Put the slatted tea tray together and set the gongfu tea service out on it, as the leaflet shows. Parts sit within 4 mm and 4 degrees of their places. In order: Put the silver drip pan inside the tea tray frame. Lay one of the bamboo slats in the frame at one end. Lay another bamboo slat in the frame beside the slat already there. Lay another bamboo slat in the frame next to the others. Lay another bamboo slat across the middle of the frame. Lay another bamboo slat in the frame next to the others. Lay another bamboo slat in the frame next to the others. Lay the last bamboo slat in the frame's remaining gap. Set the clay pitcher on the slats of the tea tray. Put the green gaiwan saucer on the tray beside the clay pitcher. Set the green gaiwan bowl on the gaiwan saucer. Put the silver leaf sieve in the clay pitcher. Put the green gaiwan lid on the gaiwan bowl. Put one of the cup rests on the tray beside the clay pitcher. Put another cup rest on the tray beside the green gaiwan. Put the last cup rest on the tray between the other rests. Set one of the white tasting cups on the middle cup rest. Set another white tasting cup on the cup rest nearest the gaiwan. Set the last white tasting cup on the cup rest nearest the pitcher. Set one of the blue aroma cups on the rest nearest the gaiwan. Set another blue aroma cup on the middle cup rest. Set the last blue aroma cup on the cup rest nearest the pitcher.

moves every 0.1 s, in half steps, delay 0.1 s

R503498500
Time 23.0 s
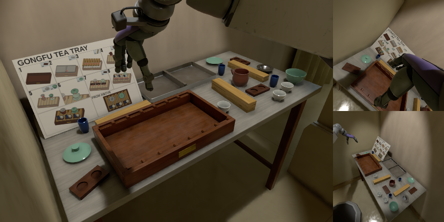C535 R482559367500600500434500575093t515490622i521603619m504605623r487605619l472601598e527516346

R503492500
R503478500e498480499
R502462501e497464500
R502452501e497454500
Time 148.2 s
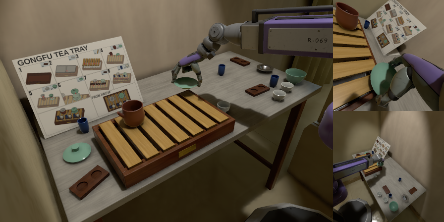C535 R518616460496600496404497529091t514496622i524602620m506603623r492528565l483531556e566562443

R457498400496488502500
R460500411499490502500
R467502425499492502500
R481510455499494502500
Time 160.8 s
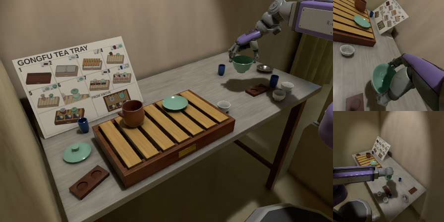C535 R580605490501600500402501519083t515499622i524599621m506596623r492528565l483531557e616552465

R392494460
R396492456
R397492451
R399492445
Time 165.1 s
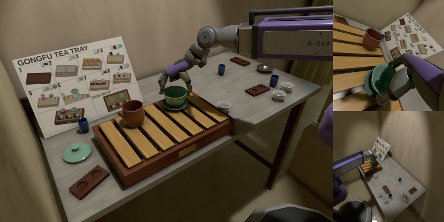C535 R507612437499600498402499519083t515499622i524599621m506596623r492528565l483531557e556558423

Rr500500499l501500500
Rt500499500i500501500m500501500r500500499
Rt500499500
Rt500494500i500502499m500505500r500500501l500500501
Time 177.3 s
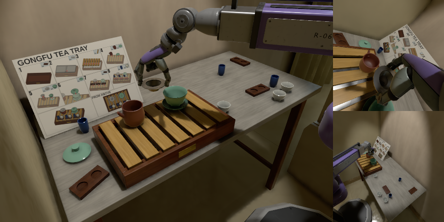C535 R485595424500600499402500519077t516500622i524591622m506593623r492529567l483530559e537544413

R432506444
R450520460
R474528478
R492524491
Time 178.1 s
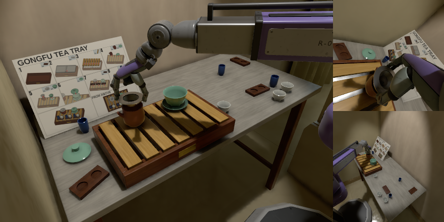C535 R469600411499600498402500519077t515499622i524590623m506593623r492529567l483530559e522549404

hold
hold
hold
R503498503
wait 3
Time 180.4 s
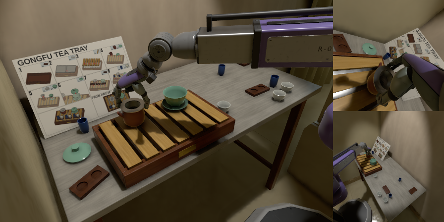C535 R470607411500600506402499519079t515498622i524592622m506593623r492529567l483530559e522555401

Rt500499500i500501500r500500501l501500501
Rt500497500i500503499m500504500r501500500l501500500
Rt500493500i500507498m500507500r500500503l500500502
Ri500510497m500509500r500500504l500500503
Rr500500505l500501508
Ri499504499r499502507l500501508
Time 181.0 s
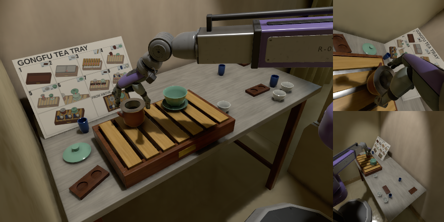C535 R470607411500600506402499519093t515492622i524599621m506601623r492529570l482530561e522555401

Rr499502505l500502507
hold
Rr500501501
R503496500l500501502
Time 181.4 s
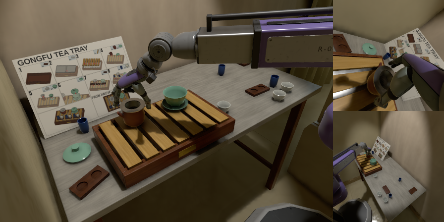C535 R470607411500600506402499519093t515490622i524603619m506604623r491531577l482532569e522555401

R503484500
R500474500l500500501
R500478500
hold
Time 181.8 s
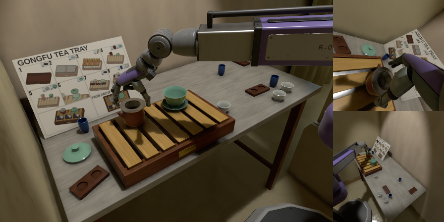C535 R469604411500600506402499519093t515490622i524603619m506604623r491532578l482532570e522553401

hold
hold
R502482501t500503500i500497501m500497500
R494468498500498500500t500507500i500494502m500494500
R468466486499494502500t500509500i500491503m500491500
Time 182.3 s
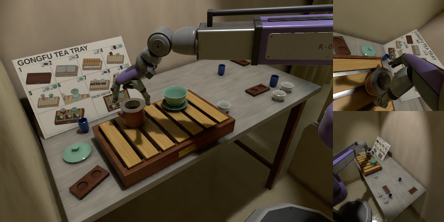C535 R469603411500600506402499519093t515491622i524602620m506604623r491532578l482532570e522551401

R437476472497490500500t500510500i500490503m500489500
R412486464497486500500t500510500i500490502m500489500
R402492461497484500500t500511500i500489501m500489500
R399494458496484502500t500510500i500489501m500489500
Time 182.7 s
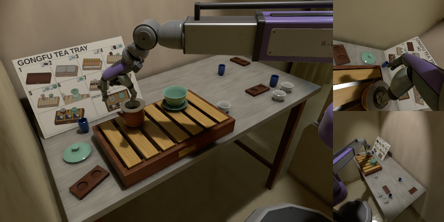C535 R458598406500600505401500513073t515503622i524590623m506591623r491532578l482532570e511547399

R399496458494484500500t500508500i500490500m500489500
R402502458494484500500t500506500i500498500m500495500
R406512459496486502500t500506500m500496500
R421536466497488503500i500499500
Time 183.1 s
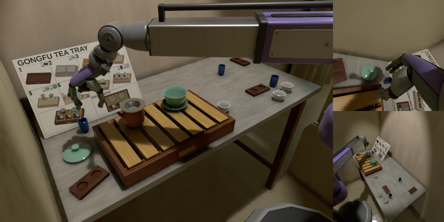C535 R437598398501600502400501501050t515514622i523579623m506579623r491532578l482532570e489547396

R437558472499490502500t500500499i500499500
R462578483499492502500t500501500
R482584493499496502500t500501500
R496582499i500499500
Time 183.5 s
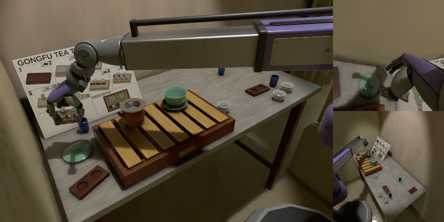C535 R422609392501600501400501493046t515517622i523579623m506577623r491532578l482532570e475556394

R500572500
R503550500
R504532501i500499500
R504514501
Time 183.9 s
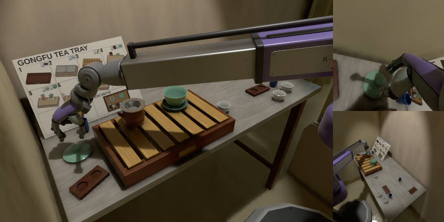C535 R421624391500600500400500493045t515518622i523578623m506577623r491532578l482532570e474570394

Ri500504500
Ri500499500
hold
hold
R500508500
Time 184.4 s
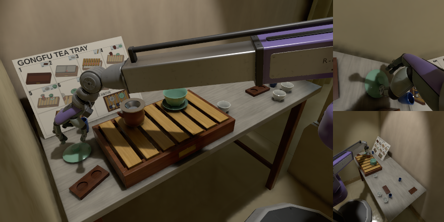C535 R422626391500600500400500493045t515518622i523579623m506577623r491532578l482532570e474572394

R499520502
R499530502
R502532501
R503528500
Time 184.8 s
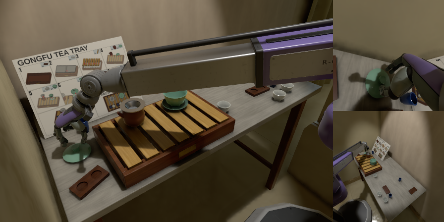C535 R421630392500600500400500493044t515518622i523577623m506577623r491532578l482532570e473575394

R503520500
hold
hold
hold
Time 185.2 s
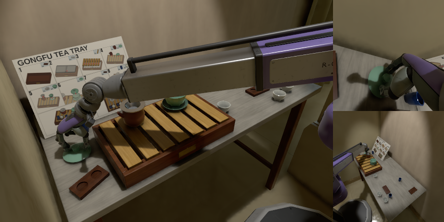C535 R421635392500600500400500493044t515518622i523577623m506577623r491532578l482532570e473579394

hold
Rt500502500i500495500m500498500
Rt500505500i500491500m500494500
Rt500509500i500489500m500491500
Rt500511500i500491500m500489500
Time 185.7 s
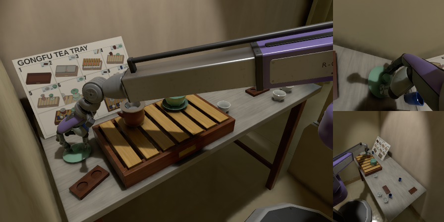C535 R421635392500600500400500493036t515521622i523571623m506573623r491532578l482532570e473579394

Rt500511500i500492499m500489500
Rt499509500i500494499m500494500
Rt500500499i500498500
Rt500506497i499496499m500497498r500499499l501500500
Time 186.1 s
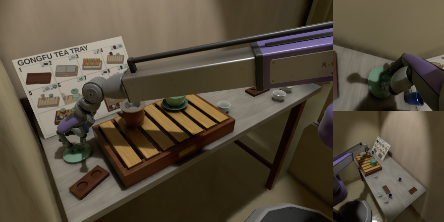C535 R421635392500600500400500493018t515530623i524563623m506563624r491532578l482532570e473579394

Rt501511495i499493499m500494497r500499496l501499497
Rt502516494i499492498m500493496l502499496
Rt502515495m500494497r500499496
Ri499492498m500493497r500499496l502500496
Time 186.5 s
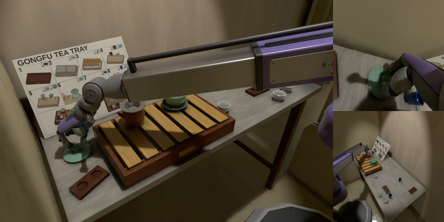C535 R421635392500600500400500493016t515531621i524562623m506562622r491531575l483531567e473579394

R503494500m500493498r500499496l501500496
R503480500r500499496l501499496
R503462500r500499496l501499496
R502436501r500499496l501500496
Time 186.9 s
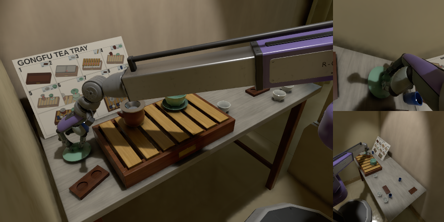C535 R421633392500600500400500493016t515531622i524562623m506562623r492529571l483530562e473578394

R502418501r500499496
R503406500r500499496
R503404500r500500496l500501498
R506402502
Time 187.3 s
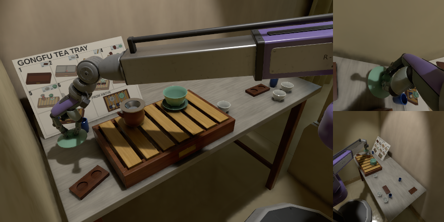C535 R421616392500600500400500493016t515531622i524562623m506562623r492528567l484531558e474565394

R512404505
R531410516t502515495r500500497
R552422526
R575446538
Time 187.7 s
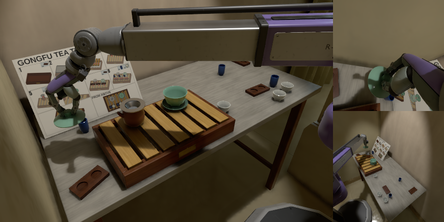C535 R425598394500600500400500493016t515531622i524562623m506562623r492529565l483531556e477549395

R592466547
R601486552
R602496553
R604500554
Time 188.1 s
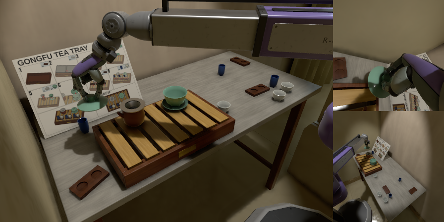C535 R444592403500600500400500493016t515531622i524562623m506562623r492529564l483531556e494542402

R604500554
R604500554
R605500553
R604500554
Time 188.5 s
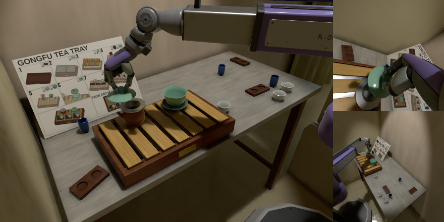C535 R465592415499600500400499493016t515531622i524562623m506562623r492529564l483531556e514542411

R604500554
R605500556t503514495i498492498
R604500554
R602500553
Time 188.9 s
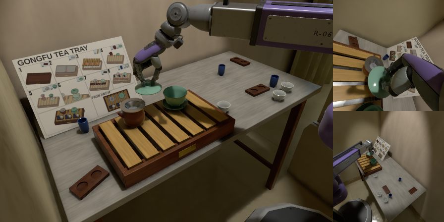C535 R486593426499600500400499493016t516531622i524562623m506562623r492529564l483531556e534543419

R599502553
R583514545
R562528532500500497500
R535534517
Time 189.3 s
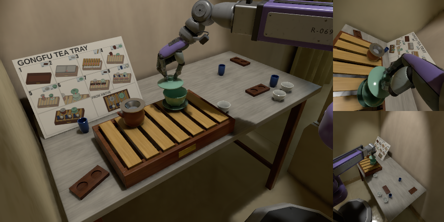C535 R504595435499600500400499493016t517531622i524562623m506562623r492529564l483531556e552544427

R515526507
R503514503
hold
hold
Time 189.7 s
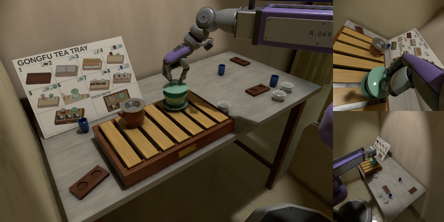C535 R507600437501600500400501493016t517531622i524562623m506562623r492529564l483531556e555548428

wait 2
R500506500
R499514502
R499516502
R502514501t500514495
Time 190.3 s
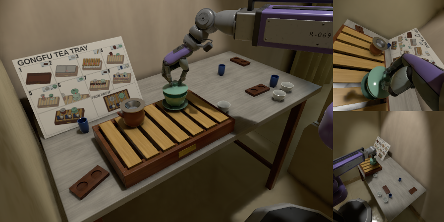C535 R506601437501600500400501493016t517531622i524562623m506562623r492529564l483531556e555549428

R503512500
R503510500
hold
hold
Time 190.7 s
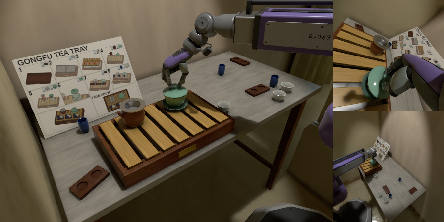C535 R506604437501600500400501493016t516531622i524562623m506562623r492529564l483531556e554552428

hold
Rt501511497i499494499m500495498r500500499
Rt500504499i500498499m500498499
Rt500499500i500501500m500501500r499500500
R502500501r499500500
Ri500501500m500501500r500500499
Rt500499500i500501500m500501500r500500499
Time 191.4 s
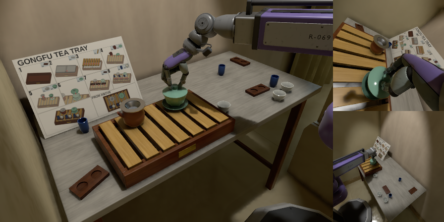C535 R506605437501600500400501493020t516529622i524563623m506563623r492528565l483531556e554552428

Rt500497500i500504500m500504500r501500500l500500501
Rt500493500i500508500m500508500r500500503l500499504
Rt500492500i500510500m500510500r500501506l500499507
Rt500495500m500507500l500500505
Ri500503499r499503506l500501508
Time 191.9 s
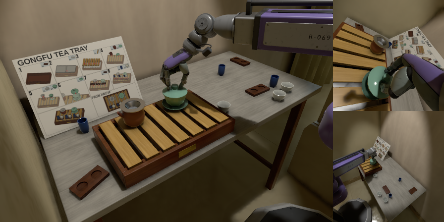C535 R506605437501600500400501493033t516523622i524571624m507571623r492529568l483530560e554552429

Rr499502505
Rr499502504l500501505
Rr500500503l500501504
Rt499500500r500500502
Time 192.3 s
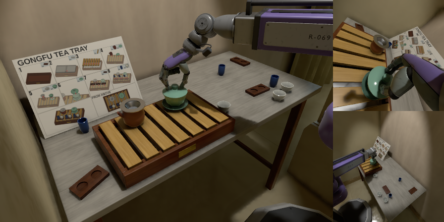C535 R506605437501600500400501493038t516521622i524574623m507574623r491532576l482531567e554552429

hold
Rr500500501l500501502
R503494500t500498500i500502500m500502500
R503480500t500495500i500506500m500506500
R501466498t500492500i500509500m500509500l500500501
R489460485500504500500t500490500i500511500m500510500
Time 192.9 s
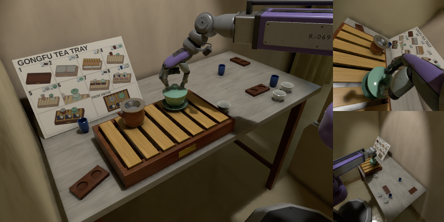C535 R506603437501600500400501493042t515519622i524576623m507576623r491531578l482532570e554551428

R473462467498508499500t500489500i500510500m500510500
R455476445500514500500i500507500m500507500
R439492427500520500500
R430500416500522500500
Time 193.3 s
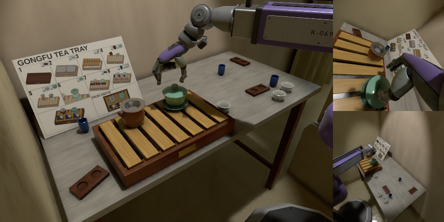C535 R501596431501600500400501499067t515507622i524589623m507588623r491531579l482532570e550545422

R430502416499522502500
R430502416500522503500
R431502415500522503500
R431500415500522503500
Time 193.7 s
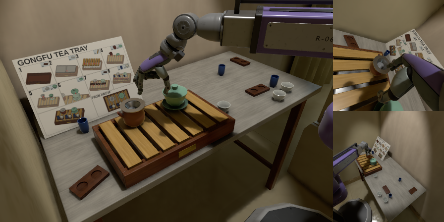C535 R486597413501600500401501515069t515506622i524590623m507590623r491531579l482532570e537546405

R430500416500522503500
R430500416500522500500
R430502416500522500500
R428502415499522502500
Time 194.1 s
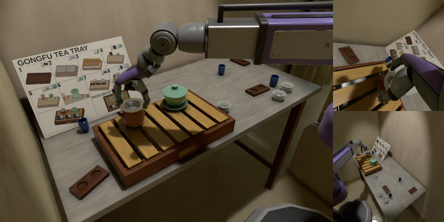C535 R471598396501600500405501530069t515505622i524590623m507590623r491531579l482532570e523546387

R430502416500522503500
R430502416500522503500
R431504417499522502500
R434518420499520502500
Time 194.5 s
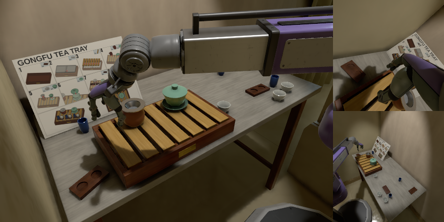C535 R456598378501600500411500545069t515505622i524590623m507590623r491531579l482532570e507547369

R439534427500518500500
R455556445500514500500
R469574463500510503500
R486586483
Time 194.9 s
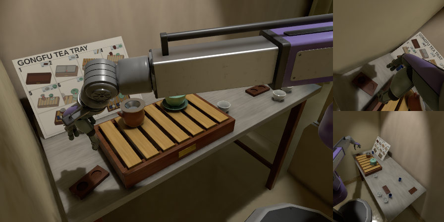C535 R444604364501600500417501556069t515505622i524590623m507590623r491531579l482532570e493553354

R497588492
R501580498500500500500
R503570500
R502552501
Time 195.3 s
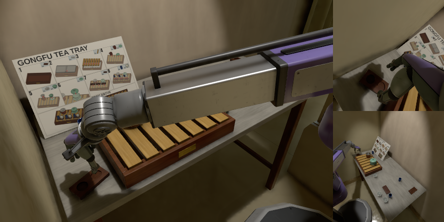C535 R441624361500600500419500559069t515505622i524590623m507590623r491531579l482532570e490569351

R502534501
R502514501
hold
hold
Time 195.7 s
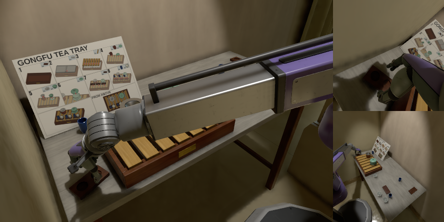C535 R441632361500600500419500559069t515505622i524590623m507590623r491531579l482532570e490576351

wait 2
R502508501
R500518503
R500528503
R502532501
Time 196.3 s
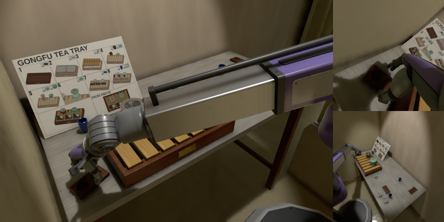C535 R441635361500600500419500559069t515505622i524590623m507590623r491531579l482532570e490578351

R502526501
R502518501
hold
hold
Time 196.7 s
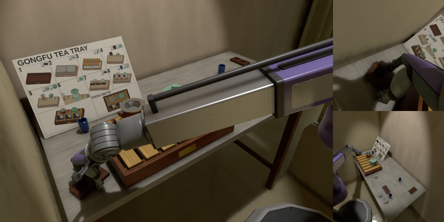C535 R441640361500600500419500559069t515505622i524590623m507590623r491531579l482532570e490583351

hold
Rt500503500i500498500m500497500
Rt500507500i500494500m500493500
Rt500510500i500491500m500490500
Rt500510500i500490500m500489500
Rt500507500i500494500m500495500
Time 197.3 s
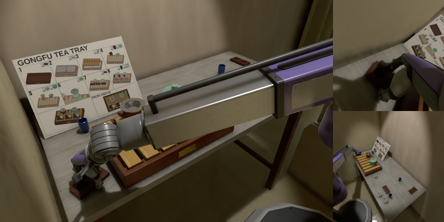C535 R441640361500600500419500559057t515511622i524584623m507583623r491531579l482532570e490583351

Rt500497500i500499500m499500500
Rt500500499i499498500m500497499r500500498l501500500
Rt501507499i499495500m500494499r500499496l501499497
Rt501513498i499492499m500492498l502499496
Ri500493500r500499496l502499496
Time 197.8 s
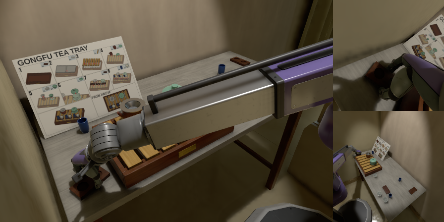C535 R441640361500600500419500559050t515513622i523579623m506579623r492531577l482532569e490583351

Rt501515497i500491499m500490498r500499496l502499496
Rr500499496l501499496
R502490501r500499496l501499496
R502476501r500499496l501500496
